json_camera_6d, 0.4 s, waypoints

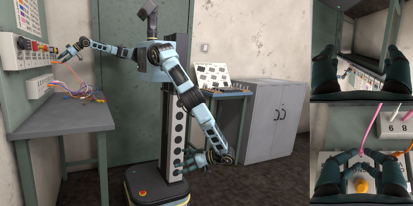R -689 -315 1296, -75 66 -11, 34 23 -91, 9, tips 18 -14 129, 19 12 129, -19 6 127, -19 -6 127. L 139 295 901, -84 26 48, -39 33 -86, 112, tips 19 66 131, 19 -66 131, -19 -66 131, -19 66 131. Base. Camera 1101, 2 -97 -24
{"right": {"position": [-0.689, -0.315, 1.296], "rotation": [0.575, 0.716, 0.395, 0.337, 0.232, -0.912], "gripper": 0.009, "thumb": [0.018, -0.014, 0.129], "index": [0.019, 0.012, 0.129], "middle": [-0.019, 0.006, 0.127], "ring": [-0.019, -0.006, 0.127]}, "left": {"position": [0.139, 0.295, 0.901], "rotation": [0.384, 0.908, 0.171, -0.393, 0.328, -0.859], "gripper": 0.112, "thumb": [0.019, 0.066, 0.131], "index": [0.019, -0.066, 0.131], "middle": [-0.019, -0.066, 0.131], "ring": [-0.019, 0.066, 0.131]}, "base": [0.000, 0.000, 0.000]}

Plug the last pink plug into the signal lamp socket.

{"right": {"position": [-0.699, -0.316, 1.292], "rotation": [0.574, 0.717, 0.395, 0.338, 0.233, -0.912], "gripper": 0.000, "thumb": [0.018, -0.005, 0.126], "index": [0.019, -0.003, 0.123], "middle": [-0.019, -0.001, 0.124], "ring": [-0.019, 0.001, 0.124]}, "left": {"position": [0.139, 0.295, 0.901], "rotation": [0.384, 0.907, 0.171, -0.393, 0.328, -0.859], "gripper": 0.112, "thumb": [0.019, 0.066, 0.131], "index": [0.019, -0.066, 0.131], "middle": [-0.019, -0.066, 0.131], "ring": [-0.019, 0.066, 0.131]}, "base": [0.000, 0.000, 0.000]}
